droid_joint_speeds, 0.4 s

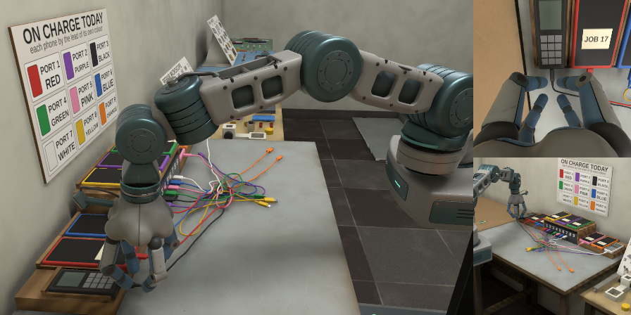R joints -58 33 65 48 4 61 155, 657 363 65, 10 1 -99, -68 -73 -7, 33, tips 0 -25 158, 25 0 158, 0 27 157, -25 0 158. Torso joints 598. Base. Camera 432 862 530, 11 -90 -42, -99 -12 0

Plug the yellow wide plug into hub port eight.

[-0.07, 0.08, -0.12, 0.11, 0.00, 0.01, -0.01, 0.82, 0.000, 0.000, 0.000, 0.000, 0.000, 0.000, 0.000, -0.006, -0.001, 0.000, 0.000, 0.000, 0.000, 0.000, 0.000, 0.000]
